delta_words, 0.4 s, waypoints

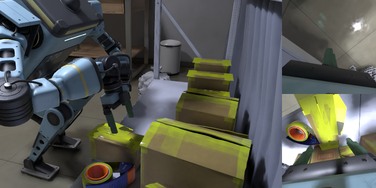R -66 430 735, 23 97 -10, 43 -1 90, 110. L -104 604 1250, -2 100 -1, -22 1 97, 0. Base. Camera 899, 0 40 92, 100 0 0

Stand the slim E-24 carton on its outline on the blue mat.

R right 22 down 57 near 17 tipleft 1 L right 0 tipaway 0 open 1 B500499500
